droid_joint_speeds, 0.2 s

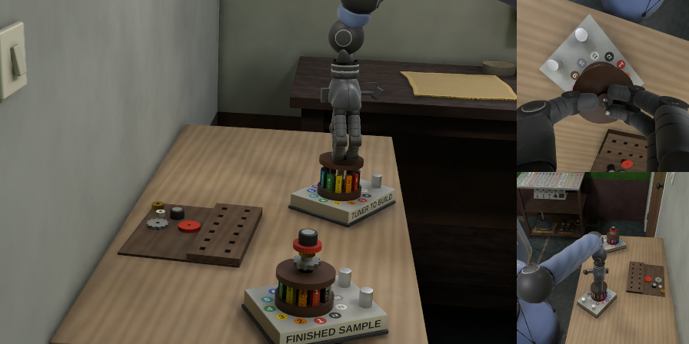R joints 121 42 -119 122 -68 17 70, 646 -197 123, -3 8 -100, -12 99 8, 11, tips 0 -18 158, 15 16 160, -15 16 160. Torso joints 565. Base. Camera 789 1602 718, 2 -94 -33, -100 -3 4

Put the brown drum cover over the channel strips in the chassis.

[-0.09, 0.00, -0.02, 0.00, 0.03, -0.09, 0.00, 1.00, 0.000, 0.000, 0.000, 0.000, 0.000, 0.000, 0.000, 0.000, 0.000, 0.000, 0.000, 0.000, 0.00]
